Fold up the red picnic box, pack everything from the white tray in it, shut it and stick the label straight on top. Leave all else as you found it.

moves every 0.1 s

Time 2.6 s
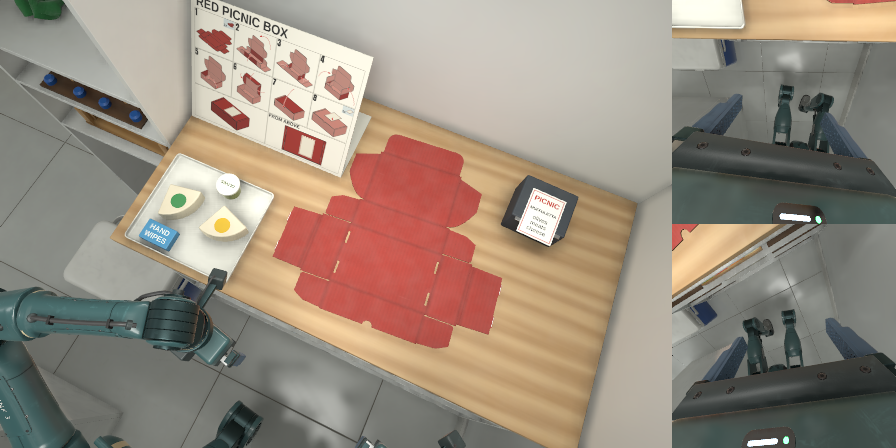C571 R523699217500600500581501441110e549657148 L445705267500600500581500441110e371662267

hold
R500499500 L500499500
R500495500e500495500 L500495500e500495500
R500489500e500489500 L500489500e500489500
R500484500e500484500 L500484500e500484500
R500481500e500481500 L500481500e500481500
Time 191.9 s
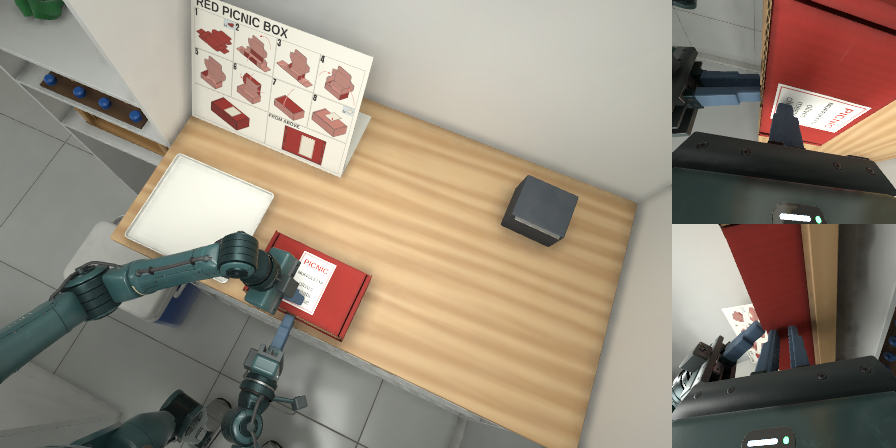C571 R476732280532524592490597478014e475723157 L480727287539590483541499591000e388700286

hold
L500502500500500501500
hold
hold
L500495500
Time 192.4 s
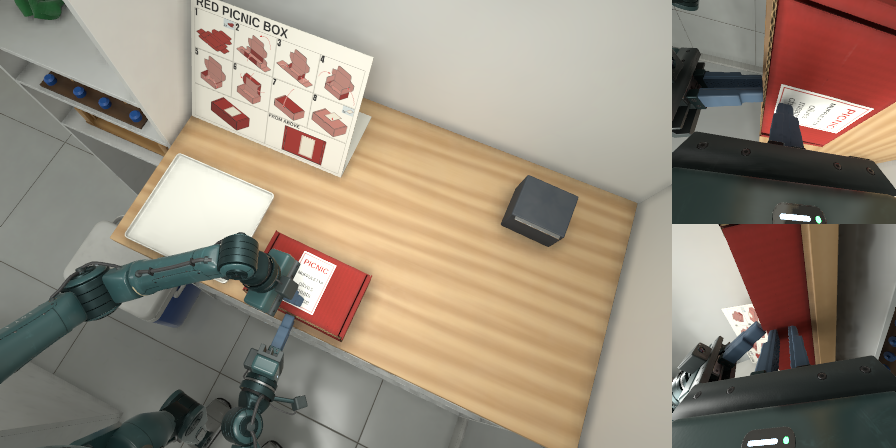C571 R476732280532524592490597478014e475723157 L480727287539591483541500591000e388700285

L502490502
L511490513
L520496523
L526499529
L526499529
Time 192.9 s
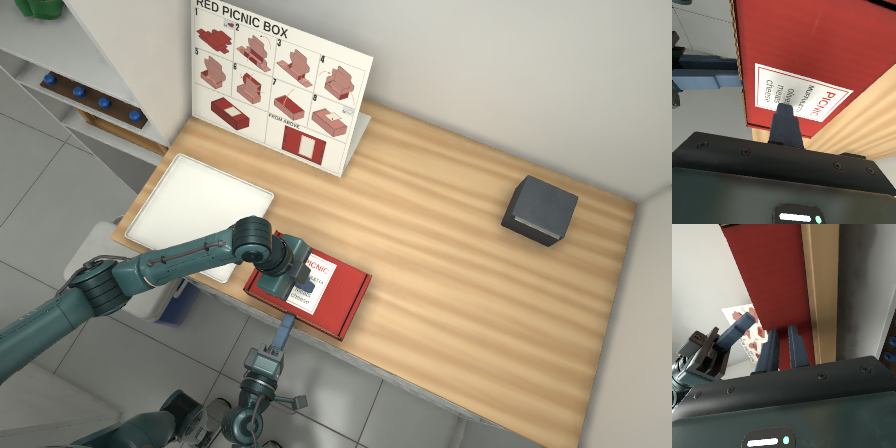C571 R476732281532524592490597478014e475723157 L487724295538591482542500591000e396694287

L526499529
L525500527500500499500
L515506517
L505511507
L500509502
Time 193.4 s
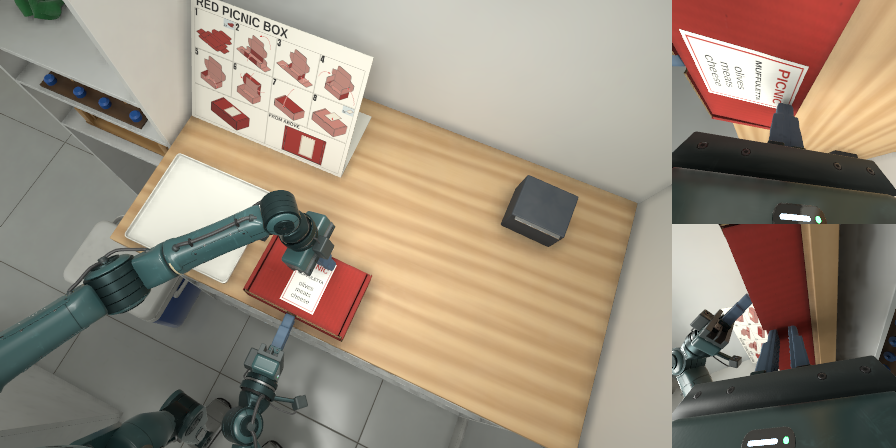C571 R476732281532524592490597478014e475723157 L496726306538591482542500591000e406685287

L499504499
L495504490e491508502
L490504480
L486504473
L486504472
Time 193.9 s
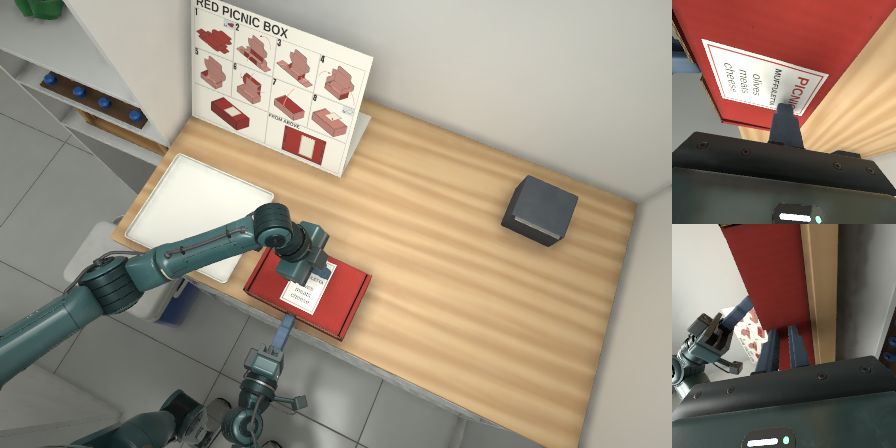C571 R476732280532524592490597478014e475723157 L493726300539590483541499591000e401690287

L487504472
L487504472
L486503472
L487502474
L492496483
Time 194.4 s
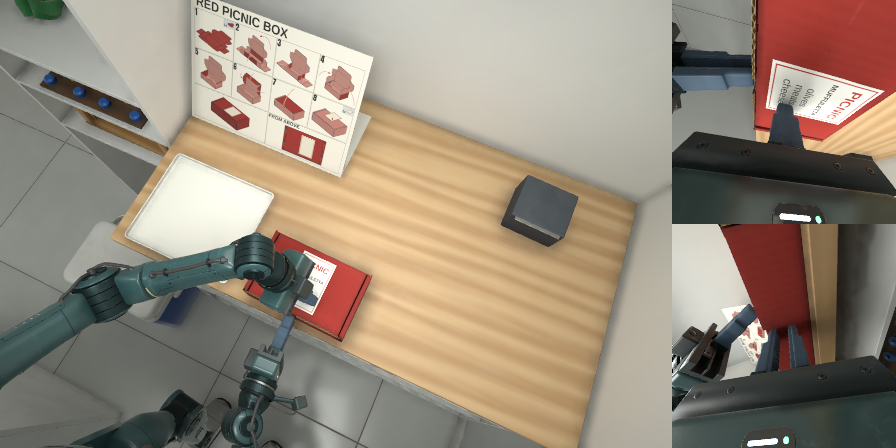C571 R476732280532524591490597478014e475723157 L486727286539590483541499591000e394698284

L497490496
L499490517
L499496534
L498500542e500485514
L498500542
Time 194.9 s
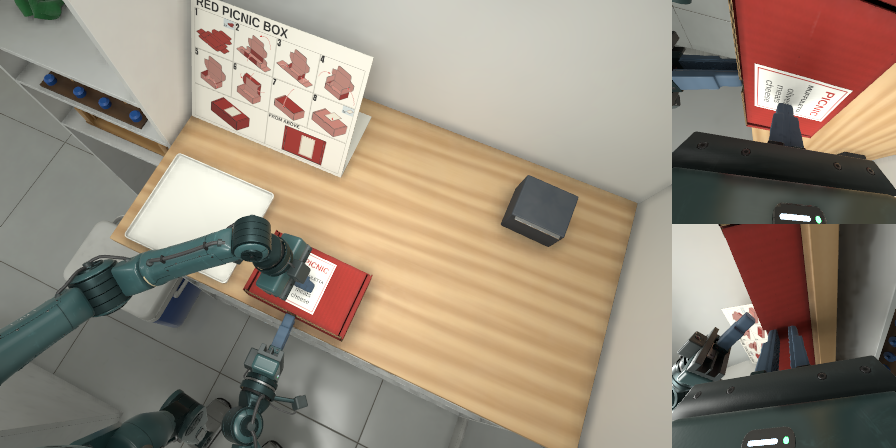C571 R476732281532524592490597478014e475723157 L485724296538591482542500591000e394694288

L498499542
L499500539
L499507525
L500512509
L500509501
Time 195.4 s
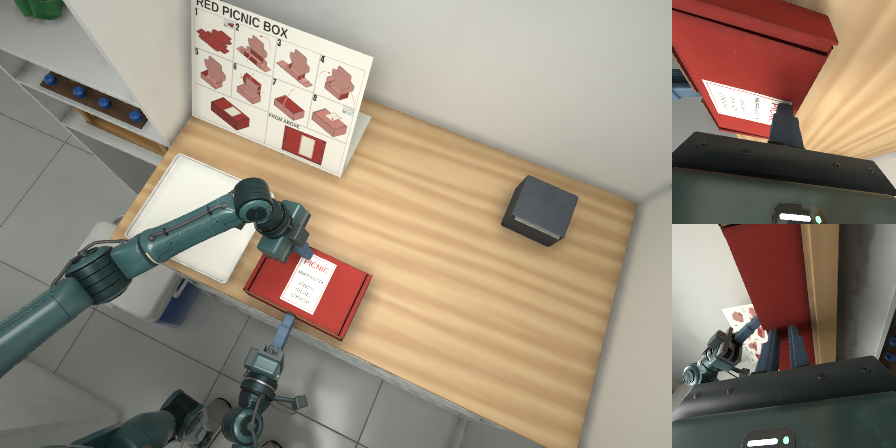C571 R476732281532524592490597478014e475723157 L484726312538591482542500591000e396689291

L499504498
L495504489
L490504479
L487504473
L486504471
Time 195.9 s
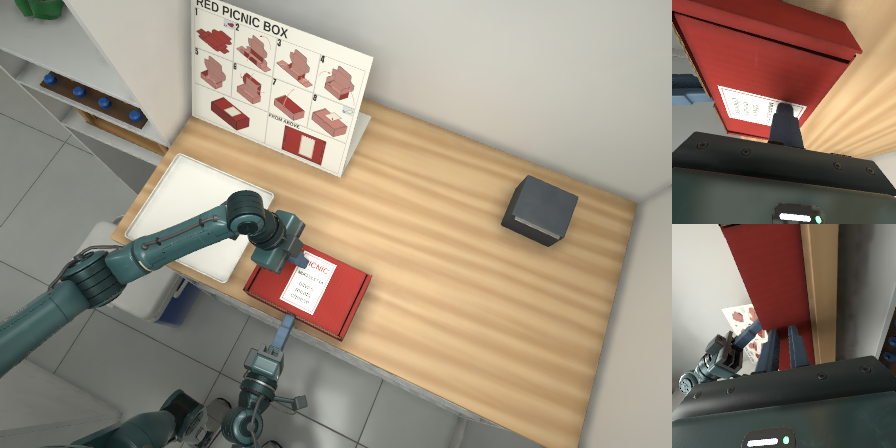C571 R476732281532524591490597478014e475723157 L481726306539590483541499591000e391694290

L487504471
L487504472e485511496
L487503472
L487503474
L492502483
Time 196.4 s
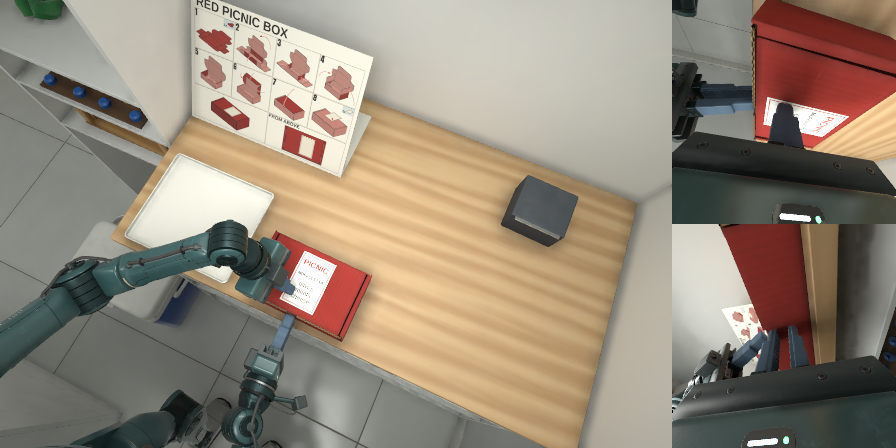C571 R476732280532524592490597478014e475723157 L475727292539590483542499591000e383700287

L497502492
hold
hold
L498489500
R499499498 L495476502500500501511
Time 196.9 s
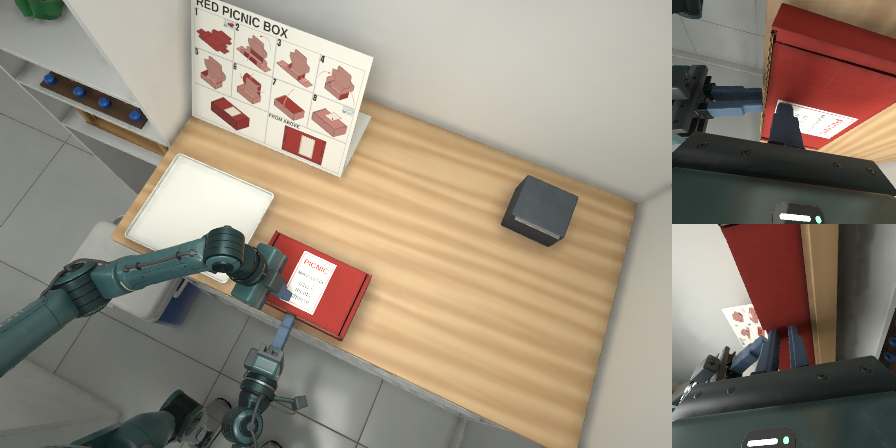C571 R476732281532524592490597478014e475723157 L474725290538591482542500591000e383700287

R495495484 L487470506
R493489469500500500513 L479474508500500500521
R504482467e512490470 L474478509
R520477473500500500521e526487476 L472481510500500500518
R530475478e532484480 L472483511
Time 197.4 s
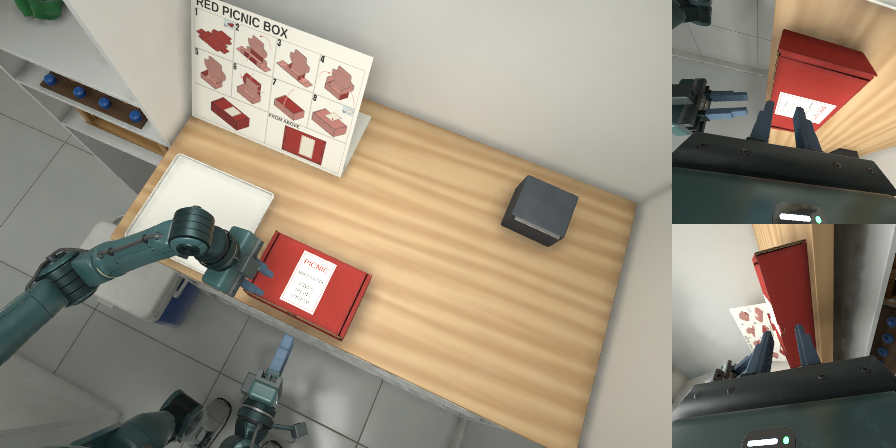C571 R478725268532524592490597478035e480719145 L463712294538591483541500591033e376697292

R533474480500500500515e533481481 L472483510500500500517
R532474481e533478482 L472482510
R530476482e531477483 L474483510
R519485489e519485489 L484490506
Re506495497 L494497502
